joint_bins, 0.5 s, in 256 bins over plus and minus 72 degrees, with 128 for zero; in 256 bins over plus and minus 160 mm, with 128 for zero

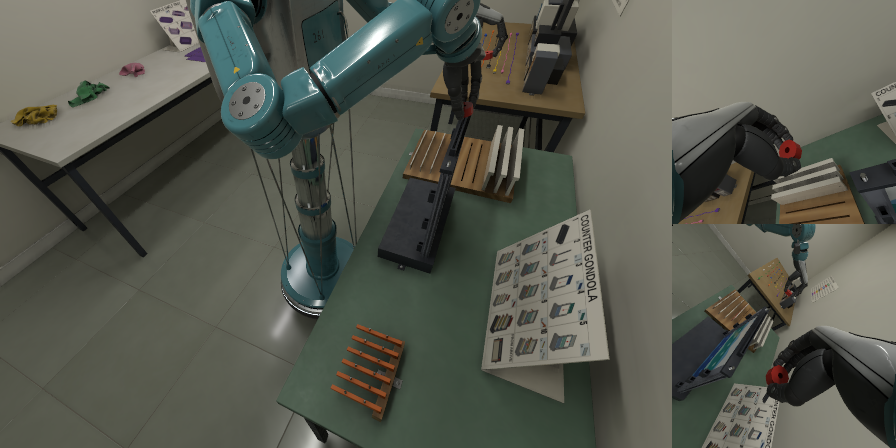R joints 59 46 -43 103 86 -74 -39, 480 -172 1309, 25 4 -97, 17 98 9, 24, tips 15 25 124, 24 64 126, 7 65 125. L joints 23 40 -17 124 19 -86 49, 488 289 1250, 26 -7 -96, -93 -27 -23, 23, tips 15 -27 125, 23 -67 125, 6 -65 124. Torso joints 577. Base. Camera 502 -772 1600, -31 60 -74, 91 41 -5

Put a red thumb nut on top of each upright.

121 119 123 119 134 128 85 22 128 128 128 128 128 128 128 128 128 124 103 107 130 76 109 160 24 128 128 128 128 128 128 128 128 128 128 128 128 128
